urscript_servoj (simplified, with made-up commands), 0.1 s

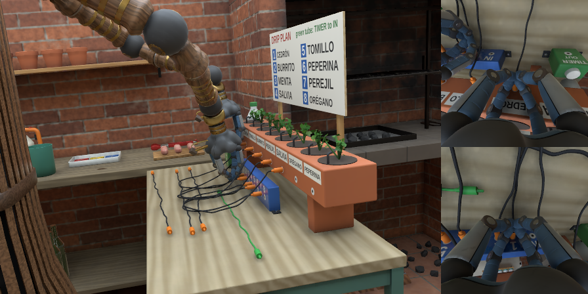R joints 10 58 -112 70 52 -49 30, 657 107 40, 22 16 -96, 61 75 26, 2, tips 0 -12 177, 9 -2 176, 1 9 176, -9 -4 176. L joints 53 63 -111 88 57 -55 1, 709 250 128, 24 -14 -96, -66 70 -27, 3, tips 0 14 178, 8 4 175, 4 -9 176, -8 4 175. Torso joints 645. Base. Camera 402 -1271 434, 15 97 -20, 98 -17 -9
right: servoj([0.1680, 1.0192, -1.9510, 1.2140, 0.9001, -0.8623, 0.5194])
right: rq_move(253)
right: set_thumb([0.000, -0.012, 0.177])
right: set_index([0.009, -0.002, 0.176])
right: set_middle([0.001, 0.009, 0.176])
right: set_ring([-0.009, -0.004, 0.176])
left: servoj([0.9294, 1.0975, -1.9349, 1.5373, 0.9933, -0.9640, 0.0227])
left: rq_move(251)
left: set_thumb([0.000, 0.014, 0.178])
left: set_index([0.008, 0.004, 0.175])
left: set_middle([0.004, -0.009, 0.176])
left: set_ring([-0.008, 0.004, 0.175])
set_torso([0.645])
set_base([0.000, 0.000, 0.0000])

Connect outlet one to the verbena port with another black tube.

right: servoj([0.1713, 1.0182, -1.9493, 1.2110, 0.8826, -0.8589, 0.5260])
right: rq_move(255)
right: set_thumb([0.000, 0.010, 0.162])
right: set_index([-0.021, 0.000, 0.153])
right: set_middle([0.000, -0.020, 0.153])
right: set_ring([0.022, 0.000, 0.152])
left: servoj([0.9309, 1.0943, -1.9321, 1.5352, 0.9807, -0.9564, 0.0265])
left: rq_move(255)
left: set_thumb([0.000, -0.011, 0.161])
left: set_index([-0.021, 0.000, 0.152])
left: set_middle([0.000, 0.021, 0.153])
left: set_ring([0.020, 0.000, 0.153])
set_base([0.000, 0.000, 0.0001])
